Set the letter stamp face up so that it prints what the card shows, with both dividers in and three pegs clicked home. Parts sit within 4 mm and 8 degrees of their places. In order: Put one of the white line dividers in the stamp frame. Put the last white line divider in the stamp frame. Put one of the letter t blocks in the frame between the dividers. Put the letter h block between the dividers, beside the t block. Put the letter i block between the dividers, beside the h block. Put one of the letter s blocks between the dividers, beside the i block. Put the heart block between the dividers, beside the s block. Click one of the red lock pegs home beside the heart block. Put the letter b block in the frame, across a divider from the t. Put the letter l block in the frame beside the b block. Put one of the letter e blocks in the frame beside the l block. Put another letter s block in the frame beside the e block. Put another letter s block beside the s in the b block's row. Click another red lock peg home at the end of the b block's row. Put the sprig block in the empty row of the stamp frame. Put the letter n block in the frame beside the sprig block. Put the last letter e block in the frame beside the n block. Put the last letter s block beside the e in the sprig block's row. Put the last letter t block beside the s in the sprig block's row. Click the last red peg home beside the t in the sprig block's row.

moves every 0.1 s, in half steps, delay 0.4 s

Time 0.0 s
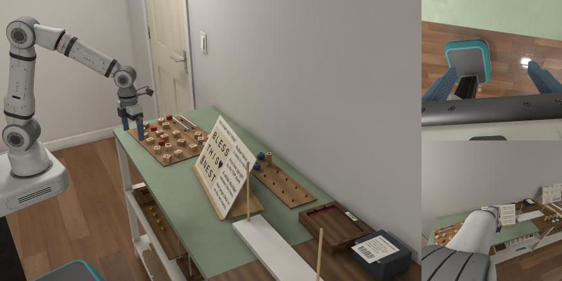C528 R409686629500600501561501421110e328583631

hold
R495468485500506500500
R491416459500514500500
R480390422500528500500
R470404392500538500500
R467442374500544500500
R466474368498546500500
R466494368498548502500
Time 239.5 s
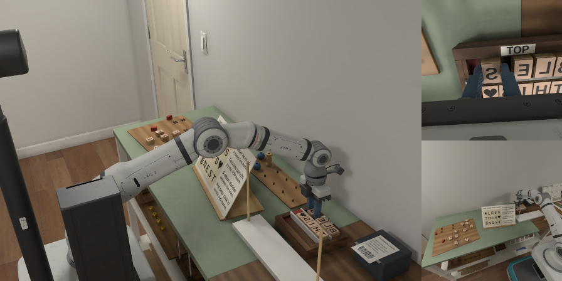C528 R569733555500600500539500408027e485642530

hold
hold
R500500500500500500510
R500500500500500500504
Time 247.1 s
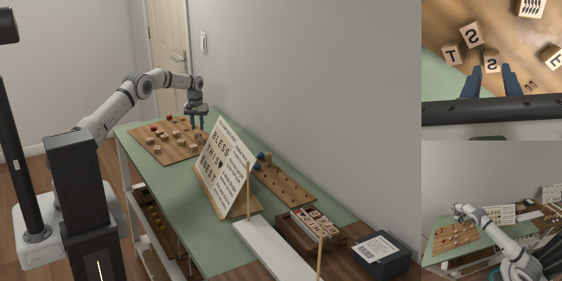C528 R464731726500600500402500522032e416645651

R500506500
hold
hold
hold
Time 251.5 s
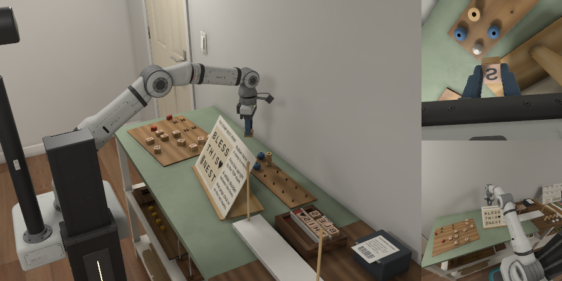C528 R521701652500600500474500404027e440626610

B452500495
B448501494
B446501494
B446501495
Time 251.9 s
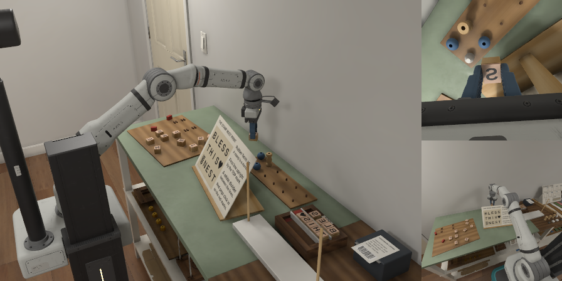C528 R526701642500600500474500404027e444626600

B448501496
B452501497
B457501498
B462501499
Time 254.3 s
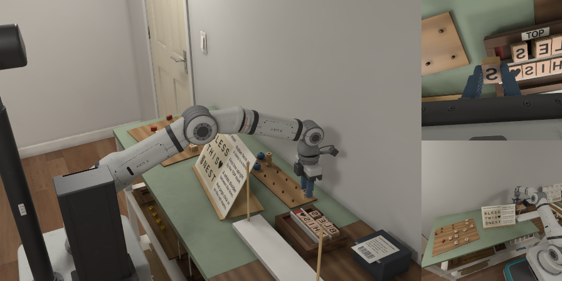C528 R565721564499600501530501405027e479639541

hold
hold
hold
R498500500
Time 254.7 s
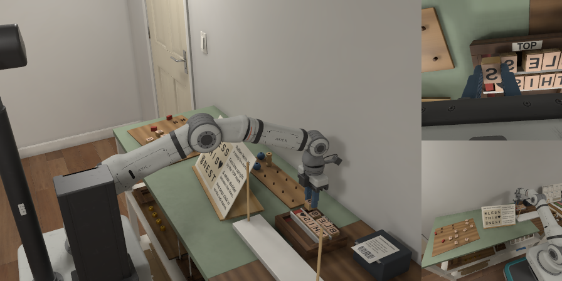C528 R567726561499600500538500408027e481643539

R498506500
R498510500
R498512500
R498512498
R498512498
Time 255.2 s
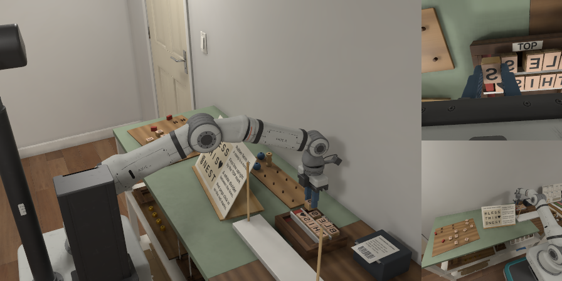C528 R567726561499600500538500408027e481643539

R497510496
R499504494
R503500491
R504498489
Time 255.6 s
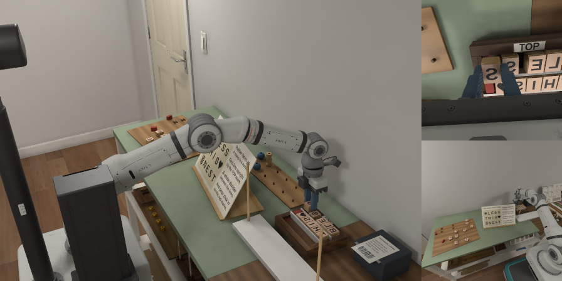C528 R567729561499600500538500408027e481643540

R504500489
R504500487
R504500487
hold
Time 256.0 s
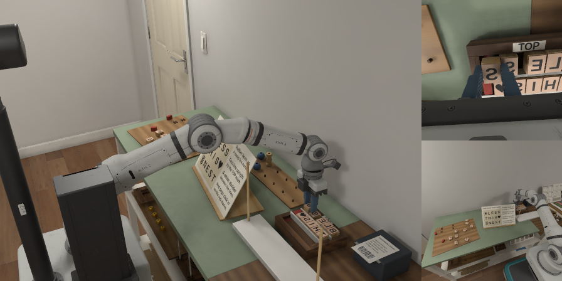C528 R567730560499600500538500408027e481643539

R500500500
R497500509
R494502513
R494502513
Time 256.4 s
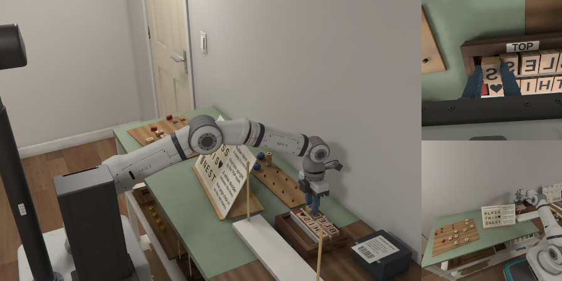C528 R568730557499600500538500408027e481644538

R496502511
R497502507
R498506502
R500510500
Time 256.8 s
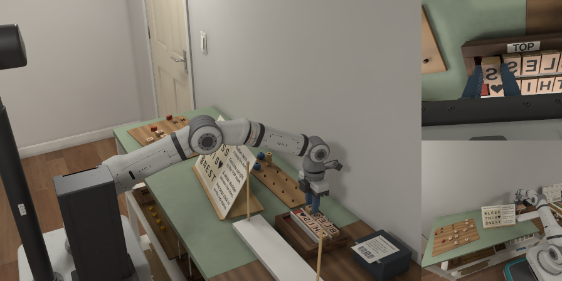C528 R567730558499600500538500408027e481644538

R500512500
R500512502
R500512502
hold
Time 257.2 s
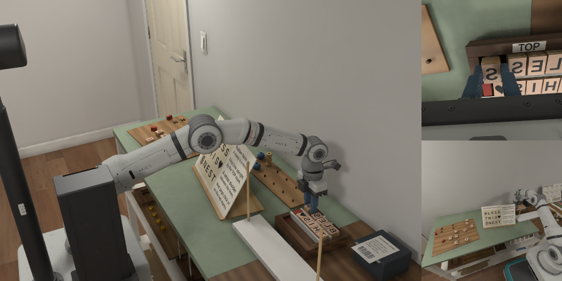C528 R567731560499600500538500408027e481644539

hold
hold
R500470500
R500444498
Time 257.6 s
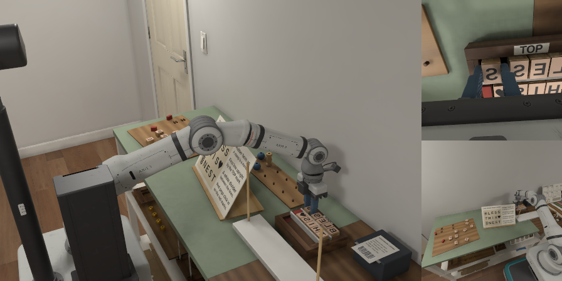C528 R567733560499600500538500408027e482645539

R505448493
R508480488
R508502490
R503502495
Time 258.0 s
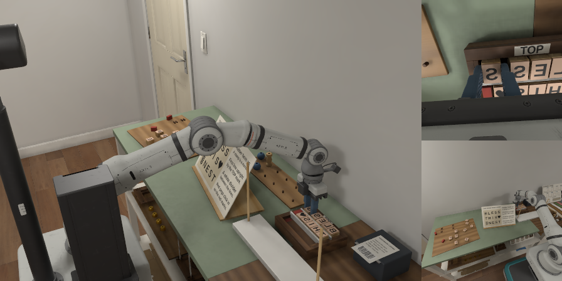C528 R567732560499600500538500408027e482645539

hold
hold
hold
R498500502
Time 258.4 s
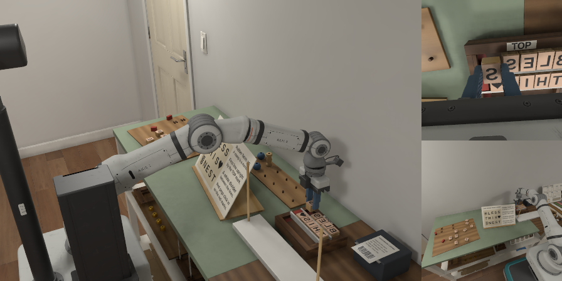C528 R568726558499600500538500408027e481643538

R497500507
R496500511
R496500511
R494502511
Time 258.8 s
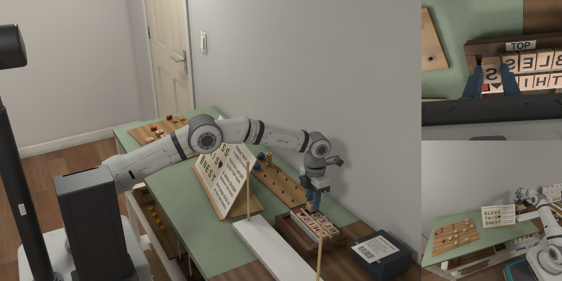C528 R568726558499600500538500408027e481643538

R495506507
R499510504
R500512500
R500512500
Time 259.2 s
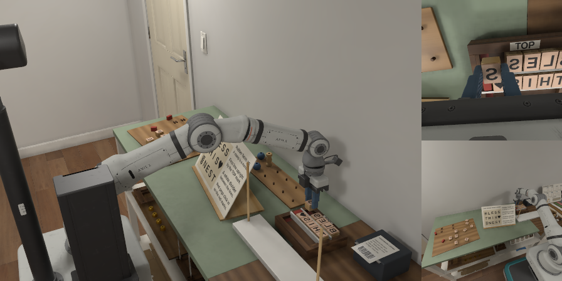C528 R567726560499600500538500408027e481643539

R498510498
R496510499
R497506496
R503502491
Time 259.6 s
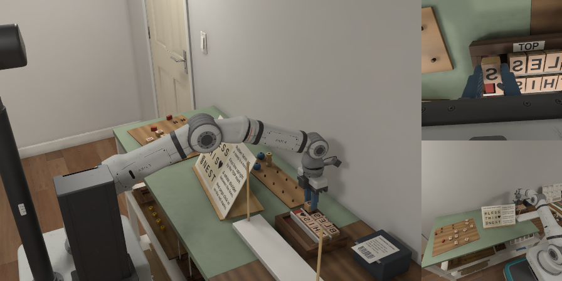C528 R567728561499600500538500408027e481643539

R504498489
R506500487
R504500489
R504500489
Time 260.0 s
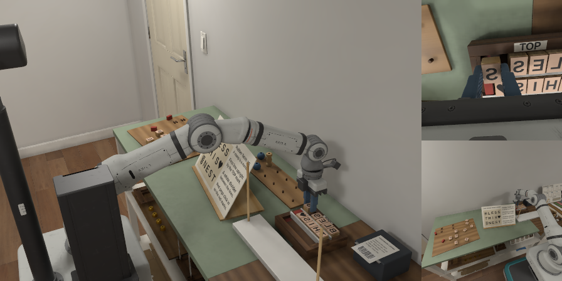C528 R567730560499600500538500408027e481643539

R503500491
R500500498
R497500507
R496500511
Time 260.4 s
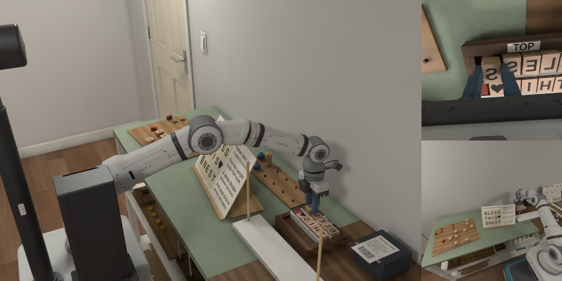C528 R568730558499600500538500408027e481644538

R494500511
R494502511
R496504509
R499506504
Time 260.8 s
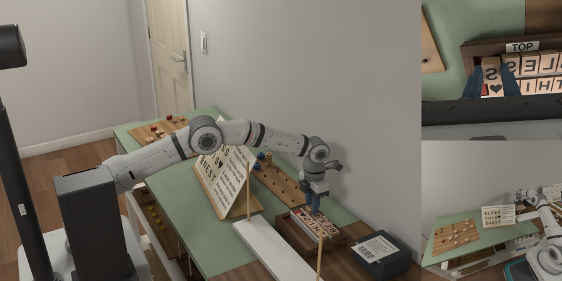C528 R568730557499600500538500408027e482644538

R500510502
R500512500
R500512500
R500512500
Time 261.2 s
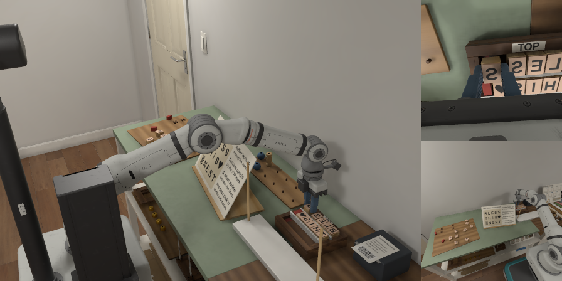C528 R567731560499600500538500408027e481643539

R500508500
hold
hold
R500500500500500500510
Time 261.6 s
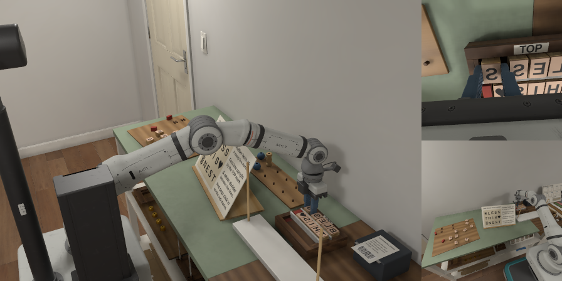C528 R567733560499600500538500408027e482645539

R500500500500500500504
hold
hold
R500492500
R500470500
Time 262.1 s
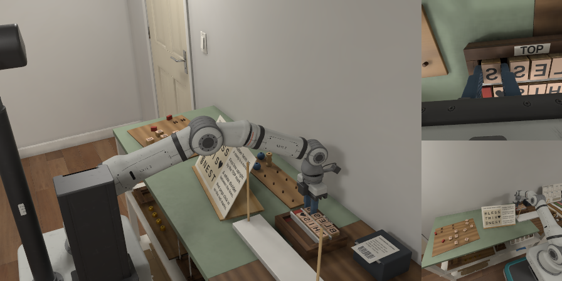C528 R567734560499600500538500408028e482645539

R499450504500498500500
R495444517500492500500
R490446534500486500500
R483446554500480500500
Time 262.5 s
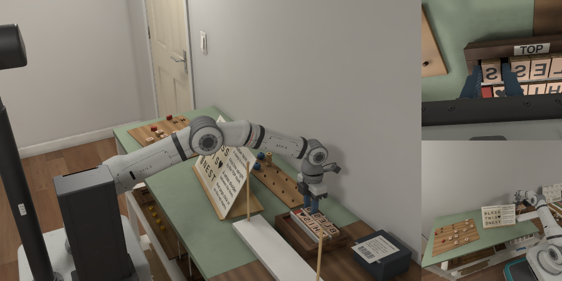C528 R567733560499600500538500408031e482645539

R479440565500474500500
R479434573502472500500
R480436569502474500500
R485446553500478498500
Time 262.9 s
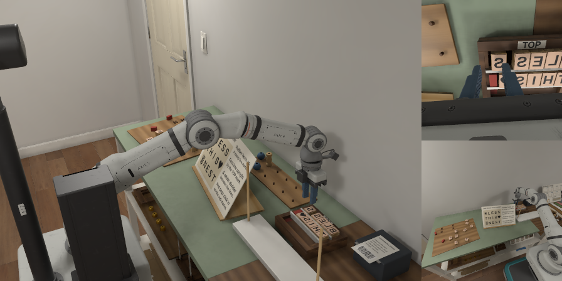C528 R566722564499600500544500410031e480641540

R488464535500486500500
R495484517500494500500
hold
hold
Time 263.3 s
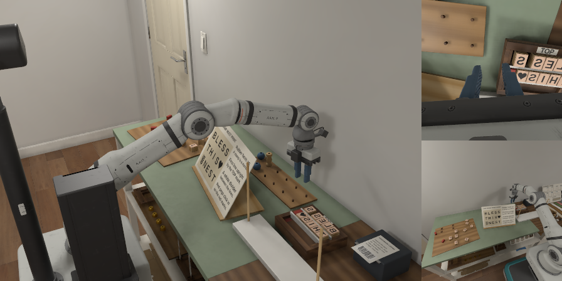C528 R562709578500600500560500420031e475636547

hold
B501500500
B504500500
B510500501
R498498502 B517500501
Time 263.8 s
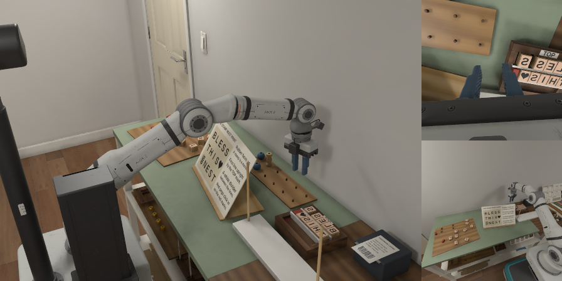C528 R561706581500600500564500423031e474635549

B524500502
B530500503
B536500504
B542500505
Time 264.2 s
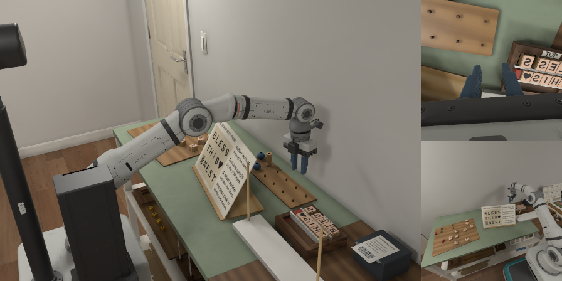C528 R560706583500600500564500423031e473635550

B548500506
R498500502 B552500506
B556500507
B559500507
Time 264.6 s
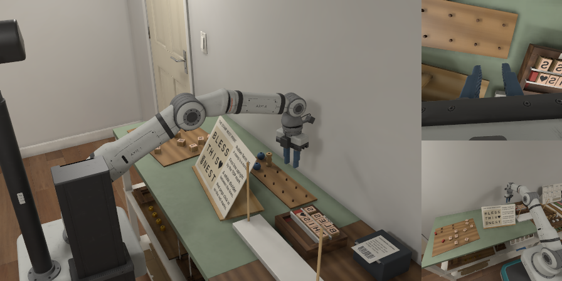C528 R554706595500600500564500423031e469635561

B561501508
B563501508
B564501508
B564500507
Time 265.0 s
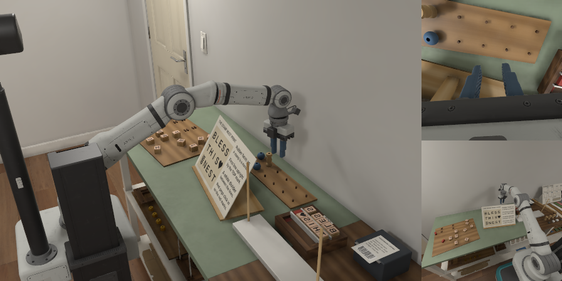C528 R544706616500600500564500423031e460635580

B563500507
B561501508
B559501508
B556501507
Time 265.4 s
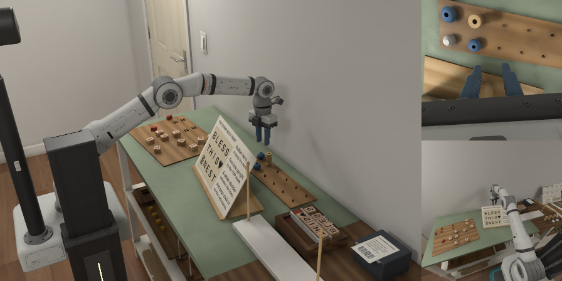C528 R534706638500600500565500424031e448635604

B552501506
B548501506
B543501505
B537501504
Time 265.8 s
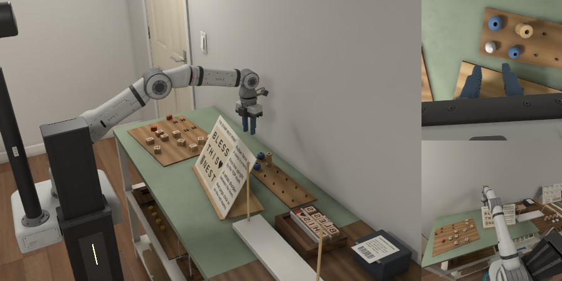C528 R521706665500600500566500425031e437635627

B531501502
B525501501
B518501500
B511501500
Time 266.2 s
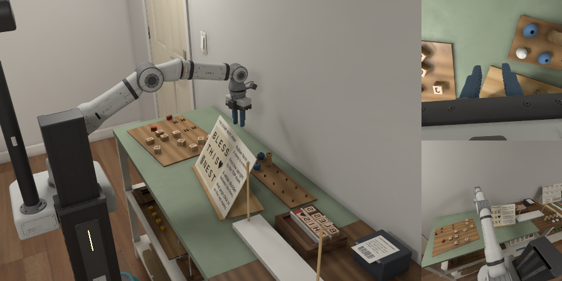C528 R511706684500600500567500426031e428635646

hold
hold
hold
hold
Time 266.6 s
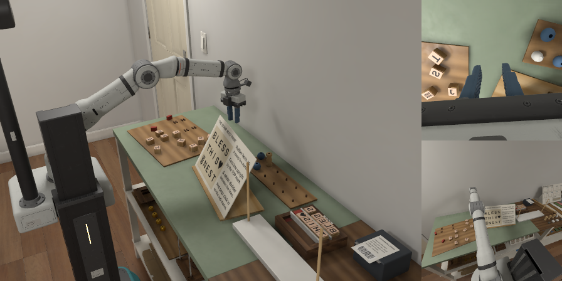C528 R507706693500600500567500426031e423635656

R481504520500490500500 B500500500
R461510542500478500500
R436514572500462500500
R419520590500452500500
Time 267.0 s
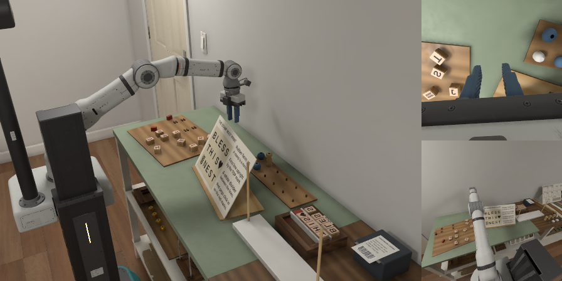C528 R507706693500600500567500426031e422635657

R410520599500448500500
R409522602500448500500
R409522602500446500500
R408522600500446500500
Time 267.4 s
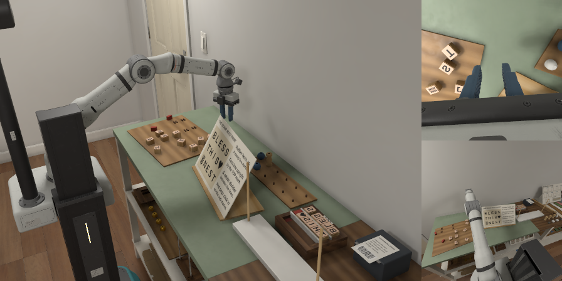C528 R498708703500600500580500440031e418631660

R408520600500446500500
R410522599500448500500
R410524599498448502500
R411522601500448502500
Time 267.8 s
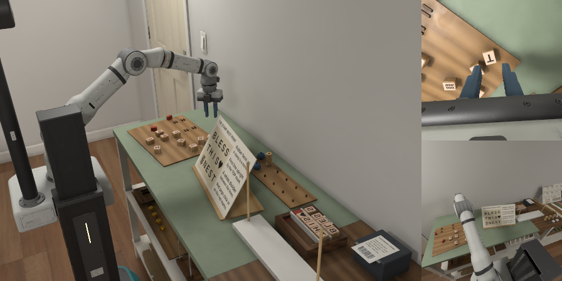C528 R479713724501600500596500473031e409626670

R409514602500446500500
R408510600500446500500
R408504600500446500500
R410504599500448502500
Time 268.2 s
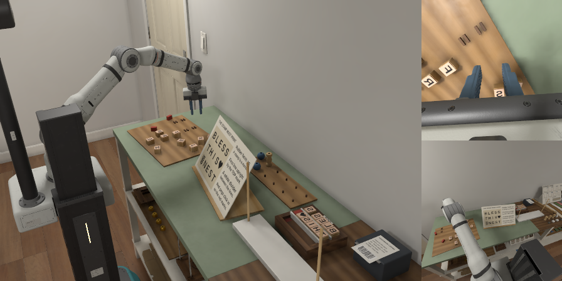C528 R461717744500600500599500510031e401626681

R408508600500448502500
R412518597500450500500
R429532580500458500500
R451542556502470500500
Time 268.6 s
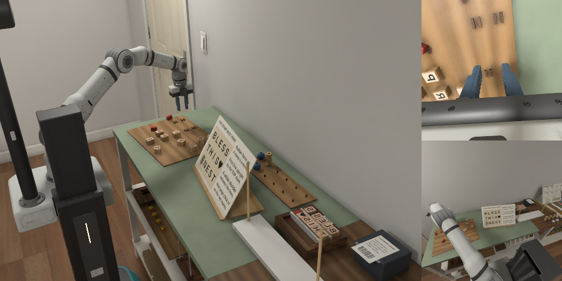C528 R443719764500600500589500546031e392630691

R476542527502484502500
R491532508
R500516500500500500500
hold
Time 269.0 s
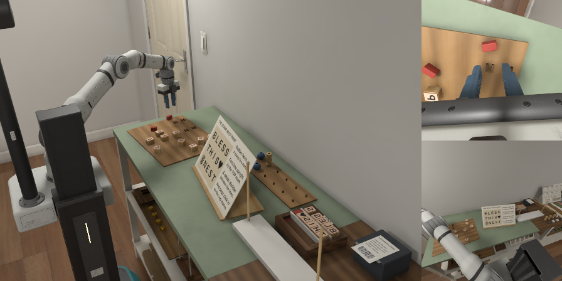C528 R426724782500600499569500572031e384640702

R500500500
hold
hold
R496512501500500500507
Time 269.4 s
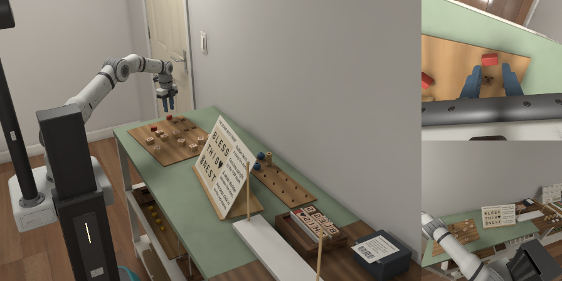C528 R425729784500600500566500575031e384645705

R492526501
R492534501
R494532501
R498528498
R498524498
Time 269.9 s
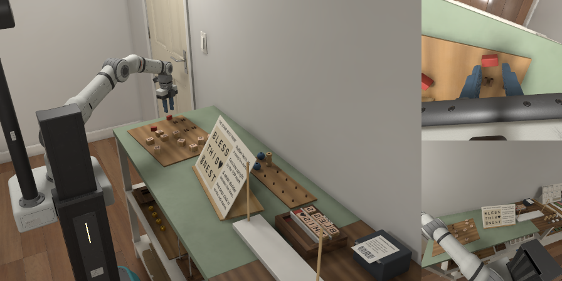C528 R424731784500600500566500575034e383645705

R500514500
hold
hold
hold
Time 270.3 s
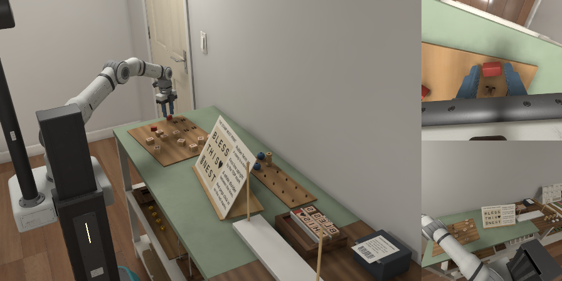C528 R423737784500600500566500575038e383647706

R500498500502500500462
hold
hold
hold
hold
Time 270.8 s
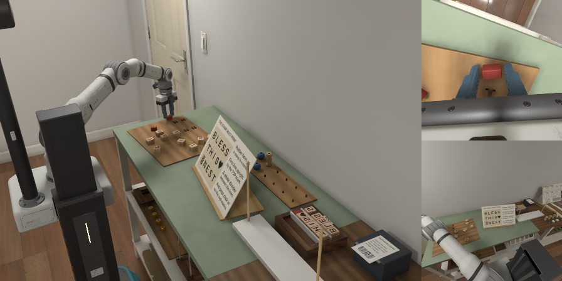C528 R423738784500600500566500575038e383648707

hold
R500494500
R500482500
R500464500
R500450500
R508438490500502500500
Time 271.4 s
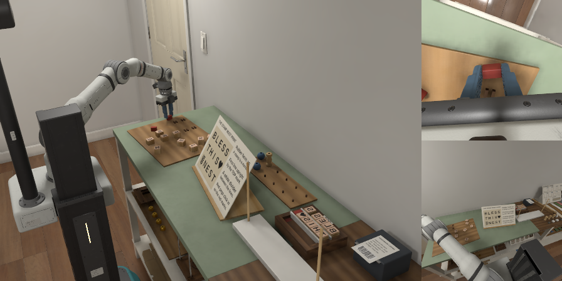C528 R423738784500600500566500575029e383648706

R522430476498504500500
R541430454498506500500
R559440434500508500500
R569442421500508500500
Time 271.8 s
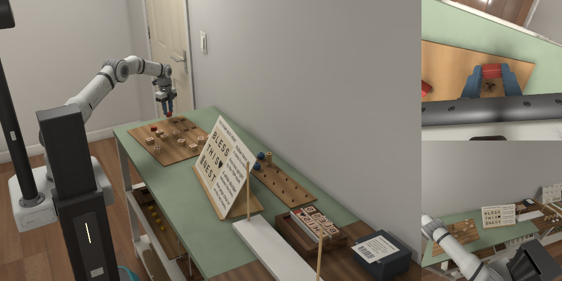C528 R423734784500600501566499575029e383645705

R573432418500510500500
R573420418498510500500
R573416418498510500500
R573418418500510500500
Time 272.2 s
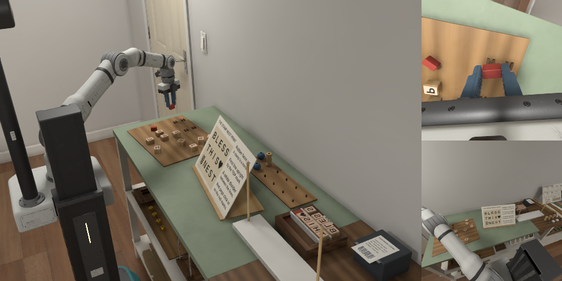C528 R428720778500600500568500573029e385635699

R573418418500510500500
R573418418498510500500
R573418420498510500500
R573418420500510500500
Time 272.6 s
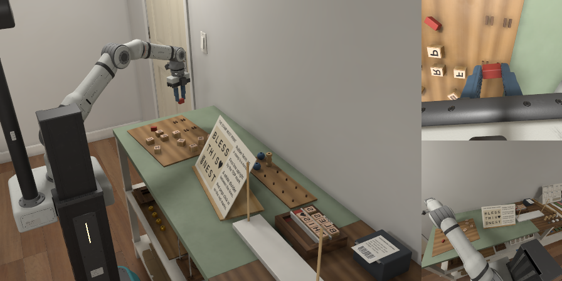C528 R445704760500600500574500568029e390624688

R573416418500508500500
R564426426500508500500
R549446444498506500500
R529468468
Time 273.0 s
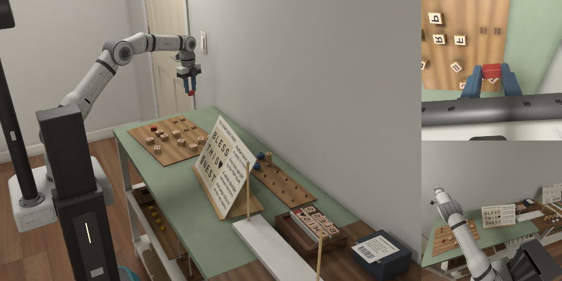C528 R460688744500600500578500562029e395617678

R512486488500502498500
hold
hold
hold
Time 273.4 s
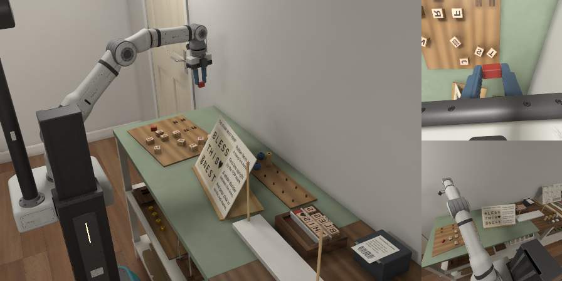C528 R472673729500600501581500558029e400616670

R500500500
hold
B499500500
B495500500
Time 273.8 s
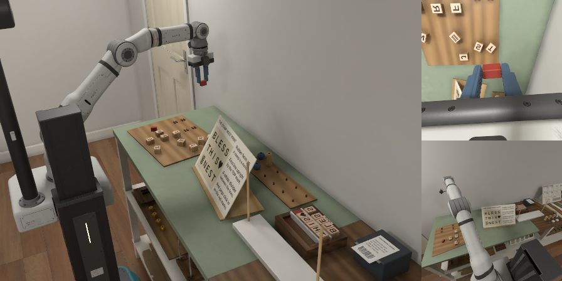C528 R474671727500600500582499557029e401616669

B489500499
B482500498
B476500497
B471500496
